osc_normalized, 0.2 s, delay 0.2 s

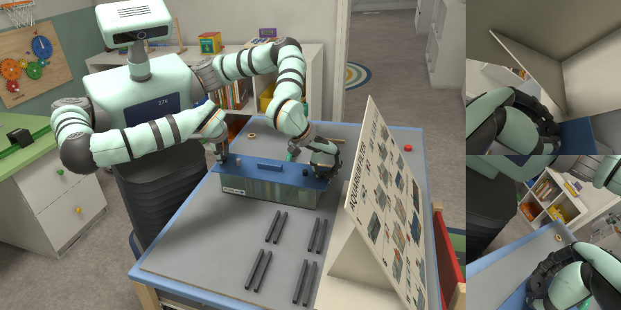R 421 94 856, -1 0 -100, -71 71 1, 19, tips 13 22 104, 21 54 106, 5 54 105. L 668 257 857, 0 0 -100, -42 -91 0, 20, tips 13 -23 104, 20 -55 105, 5 -55 105. Base. Camera 1160 -258 1364, -75 40 -52, 52 84 -11

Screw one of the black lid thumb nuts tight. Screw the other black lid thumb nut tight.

[0.001, 0.004, -0.004, -0.002, -0.008, -0.633, 0.91, 0.007, 0.008, -0.005, -0.001, -0.011, -0.003, 0.001, -0.013, -0.005, 0.000, 0.000, 0.000, 0.000, 0.003, -0.613, 0.89, 0.000, -0.007, 0.000, 0.000, 0.000, 0.000, 0.000, 0.000, 0.000, 0.000, 0.000, 0.000]
